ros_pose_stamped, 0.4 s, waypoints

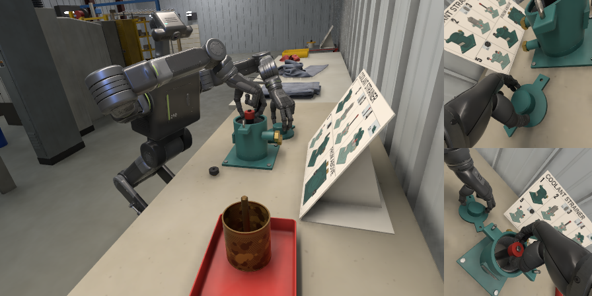R 479 -43 160, 0 0 -100, 85 52 0, 30, tips 15 22 125, 23 66 126, 6 67 126, -10 43 56, -22 42 51. L 486 168 45, -1 0 -100, -85 53 1, 67, tips 15 -7 124, 24 -89 125, 7 -89 125, -10 -40 65, -21 -39 59. Base. Camera 907 -746 436, -56 70 -43, 81 58 -10
right_pose: {position: {x: 0.4789, y: -0.0427, z: 0.1599}, orientation: {x: -0.489, y: -0.872, z: -0.001, w: 0.001}}
right_gripper: {position: 0.0295}
right_thumb: {thumb_x: 0.0148, thumb_y: 0.0222, thumb_z: 0.1245}
right_index: {index_x: 0.0234, index_y: 0.0665, index_z: 0.1260}
right_middle: {middle_x: 0.0057, middle_y: 0.0669, middle_z: 0.1256}
right_ring: {ring_x: -0.0103, ring_y: 0.0430, ring_z: 0.0558}
right_little: {little_x: -0.0219, little_y: 0.0418, little_z: 0.0510}
left_pose: {position: {x: 0.4863, y: 0.1677, z: 0.0446}, orientation: {x: 0.483, y: -0.876, z: -0.002, w: 0.003}}
left_gripper: {position: 0.0670}
left_thumb: {thumb_x: 0.0153, thumb_y: -0.0071, thumb_z: 0.1243}
left_index: {index_x: 0.0235, index_y: -0.0888, index_z: 0.1254}
left_middle: {middle_x: 0.0065, middle_y: -0.0893, middle_z: 0.1251}
left_ring: {ring_x: -0.0102, ring_y: -0.0402, ring_z: 0.0655}
left_little: {little_x: -0.0213, little_y: -0.0389, little_z: 0.0590}
base: {forward: 0.0000, left: 0.0000, turn_left: 0.000}

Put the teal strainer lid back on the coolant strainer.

right_pose: {position: {x: 0.4785, y: -0.0435, z: 0.1728}, orientation: {x: -0.489, y: -0.872, z: -0.001, w: 0.001}}
right_gripper: {position: 0.0494}
right_thumb: {thumb_x: 0.0148, thumb_y: 0.0132, thumb_z: 0.1245}
right_index: {index_x: 0.0234, index_y: 0.0783, index_z: 0.1261}
right_middle: {middle_x: 0.0058, middle_y: 0.0781, middle_z: 0.1256}
right_ring: {ring_x: -0.0103, ring_y: 0.0413, ring_z: 0.0599}
right_little: {little_x: -0.0214, little_y: 0.0407, little_z: 0.0551}
left_pose: {position: {x: 0.4864, y: 0.1667, z: 0.0329}, orientation: {x: 0.478, y: -0.879, z: 0.000, w: 0.001}}
left_gripper: {position: 0.0677}
left_thumb: {thumb_x: 0.0154, thumb_y: -0.0053, thumb_z: 0.1243}
left_index: {index_x: 0.0235, index_y: -0.0872, index_z: 0.1254}
left_middle: {middle_x: 0.0066, middle_y: -0.0876, middle_z: 0.1251}
left_ring: {ring_x: -0.0099, ring_y: -0.0404, ring_z: 0.0655}
left_little: {little_x: -0.0213, little_y: -0.0393, little_z: 0.0594}
base: {forward: 0.0000, left: -0.0001, turn_left: 0.000}
